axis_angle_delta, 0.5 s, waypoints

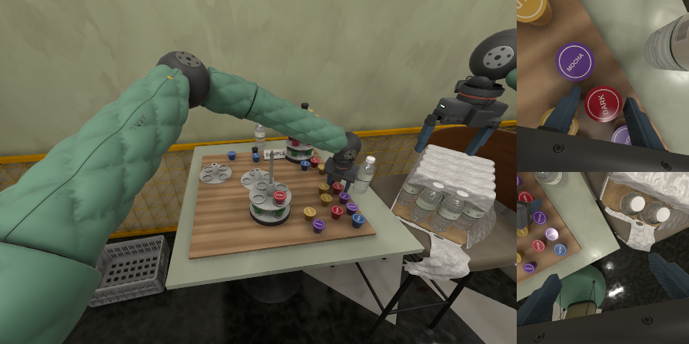R 669 -399 301, 0 0 -100, 0 -100 0, 110. L 803 -213 43, 21 -12 -97, -49 -87 0, 55. Base. Camera 150 6 566, 80 12 -59, 14 -99 -1

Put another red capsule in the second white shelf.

right position: 0.0 0.0 0.0; rotation: -0.72 -0.69 -0.10 0.1
left position: 0.0 0.0 0.0; gripper: 3.9
